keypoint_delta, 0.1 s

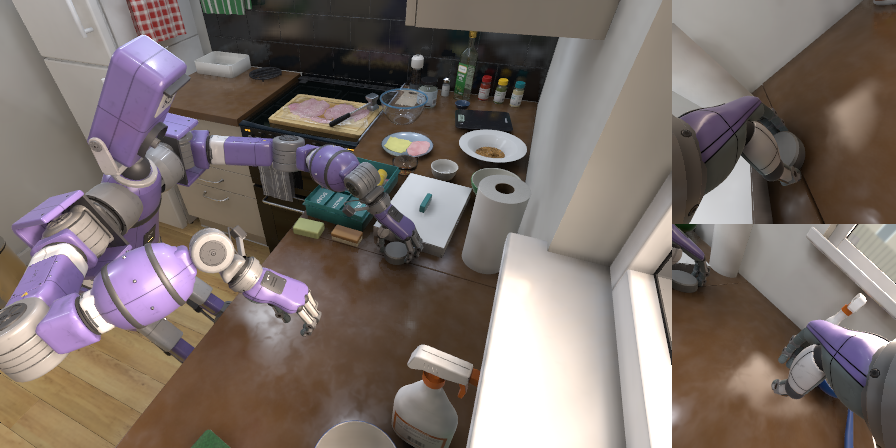R -104 621 432, 9 100 -2, 98 -9 -20, 28, tips 15 25 124, 21 69 125, 4 69 125, -13 69 121. L 127 731 705, 1 100 -1, -88 2 48, 62, tips 14 -7 124, 21 -80 126, 4 -86 125, -12 -82 122. Base. Camera 754, -3 66 75, 100 5 0

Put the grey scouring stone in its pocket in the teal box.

R500500500496500501504500499t500499500i500500500m500501500r500500500 L500500500515500491485500508t502483500i499506499m500506499r500504500 B500500500
